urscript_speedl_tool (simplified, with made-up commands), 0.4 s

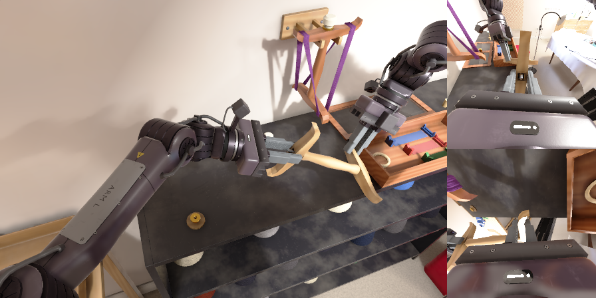R 305 534 483, -44 83 -35, 88 47 0, 14. L 135 458 407, 95 30 10, 9 4 -100, 23. Base. Camera 1661, -1 74 67, 100 2 0

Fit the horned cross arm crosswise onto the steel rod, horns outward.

right: speedl(in_tool([0.000, 0.000, 0.000, 0.00, 0.00, 0.00]), a=5)
right: rq_move(255)
left: speedl(in_tool([-0.001, -0.001, 0.008, -0.01, 0.01, -0.01]), a=5)
left: rq_move(254)
set_base([0.000, 0.000, 0.000])
